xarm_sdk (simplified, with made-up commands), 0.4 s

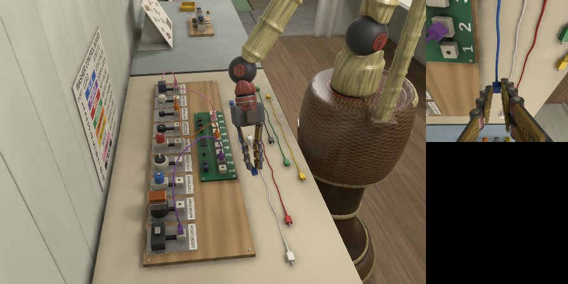R 360 365 93, -19 44 -88, -93 -36 2, 16. Base. Camera 349 1179 807, 13 -78 -62, -99 -15 -1
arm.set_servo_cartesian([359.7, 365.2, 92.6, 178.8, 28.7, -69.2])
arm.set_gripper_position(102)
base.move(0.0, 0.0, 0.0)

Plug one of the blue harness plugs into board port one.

arm.set_servo_cartesian([357.4, 356.1, 103.6, 175.8, 8.7, -53.5])
arm.set_gripper_position(1)
base.move(0.0, 0.1, 0.0)
